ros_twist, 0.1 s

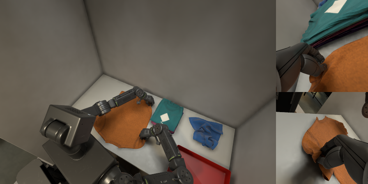R 399 -65 30, -2 2 -100, -53 85 3, 1, tips 14 36 102, 17 50 106, 3 49 105, -11 43 102, -23 45 92. L 657 88 20, 2 -2 -100, -64 77 -3, 0, tips 14 -39 102, 17 -50 105, 3 -49 104, -10 -44 102, -23 -46 92. Base. Camera 79 -299 1069, 46 42 -78, 66 -75 -1

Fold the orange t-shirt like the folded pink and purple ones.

right_twist: {linear: {x: -0.021, y: 0.057, z: 0.073}, angular: {x: 0.01, y: 0.00, z: -0.16}}
right_gripper: {position: 0.000}
right_thumb: {thumb_x: 0.000, thumb_y: 0.000, thumb_z: 0.000}
right_index: {index_x: 0.000, index_y: 0.000, index_z: 0.000}
right_middle: {middle_x: 0.000, middle_y: 0.000, middle_z: 0.000}
right_ring: {ring_x: 0.000, ring_y: 0.000, ring_z: 0.000}
right_little: {little_x: 0.000, little_y: 0.000, little_z: 0.000}
left_twist: {linear: {x: -0.004, y: 0.012, z: 0.036}, angular: {x: 0.00, y: 0.00, z: 0.00}}
left_gripper: {position: 0.000}
left_thumb: {thumb_x: 0.000, thumb_y: 0.000, thumb_z: 0.000}
left_index: {index_x: 0.004, index_y: 0.010, index_z: -0.002}
left_middle: {middle_x: 0.000, middle_y: 0.000, middle_z: 0.000}
left_ring: {ring_x: 0.000, ring_y: 0.000, ring_z: 0.000}
left_little: {little_x: 0.000, little_y: 0.000, little_z: 0.000}
cmd_vel: {linear: {x: 0.000, y: 0.000}, angular: {z: 0.00}}
